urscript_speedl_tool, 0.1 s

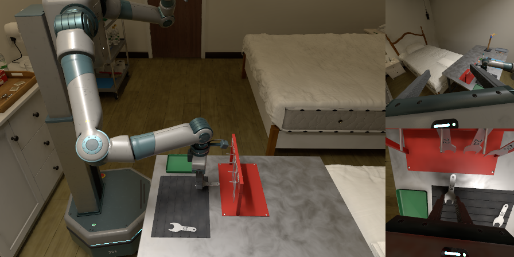R 26 796 782, 1 100 7, -11 7 -99, 33. L 22 223 1337, 63 35 -70, -73 -4 -68, 128. Camera 833, 0 57 82, 100 0 0

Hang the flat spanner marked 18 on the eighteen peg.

speedl(in_tool([0.014, -0.197, 0.061, 0.63, 1.03, -0.50]), a=5) # right
rq_move(253) # right
speedl(in_tool([0.000, 0.000, 0.000, 0.00, 0.00, 0.00]), a=5) # left
rq_move(0) # left
